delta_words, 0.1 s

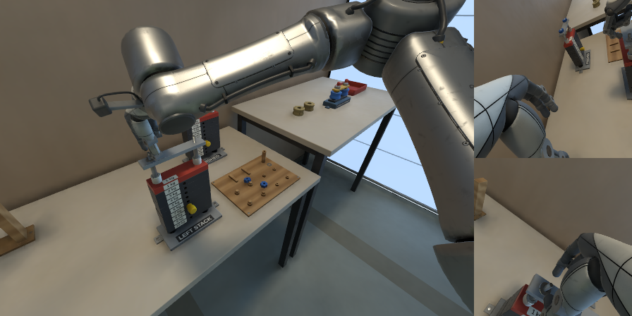R -201 269 389, 0 100 0, -65 0 76, 17, tips 16 27 122, 18 74 124, 7 47 80, -11 43 71. L -499 200 306, 1 100 -1, -24 0 -97, 62, tips 12 -12 134, 26 -90 135, 7 -90 135, -11 -43 71. Base. Head -11 36. Camera 572, 0 59 81, 100 0 0

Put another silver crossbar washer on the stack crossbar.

R right 20 up 12 away 17 cw 1 open 1t500500500i500500500m500500500r500500500 L right 0 tipaway 0 close 1t499500500i500500500m500499500r500500500 B500500500
